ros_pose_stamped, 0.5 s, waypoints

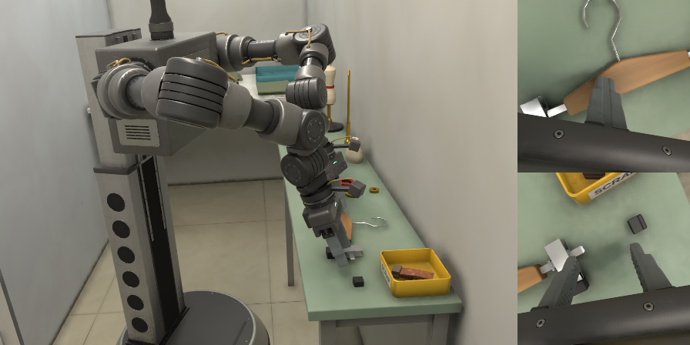R 580 -308 845, 37 2 -93, 6 -100 0, 61. L 543 -92 848, 36 -10 -93, -27 -96 0, 0. Base. Camera 695 -1148 1373, -30 88 -38, 95 30 -6
right_pose: {position: {x: 0.5803, y: -0.3075, z: 0.8454}, orientation: {x: -0.982, y: -0.029, z: -0.188, w: 0.005}}
right_gripper: {position: 0.0611}
left_pose: {position: {x: 0.5434, y: -0.0919, z: 0.8485}, orientation: {x: 0.973, y: -0.133, z: 0.189, w: 0.026}}
left_gripper: {position: 0.0000}
base: {forward: 0.0000, left: 0.0000, turn_left: 0.000}

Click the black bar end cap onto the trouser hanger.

right_pose: {position: {x: 0.5795, y: -0.3317, z: 0.8416}, orientation: {x: -0.928, y: -0.322, z: -0.175, w: 0.062}}
right_gripper: {position: 0.0355}
left_pose: {position: {x: 0.5434, y: -0.0920, z: 0.8484}, orientation: {x: 0.973, y: -0.133, z: 0.189, w: 0.026}}
left_gripper: {position: 0.0003}
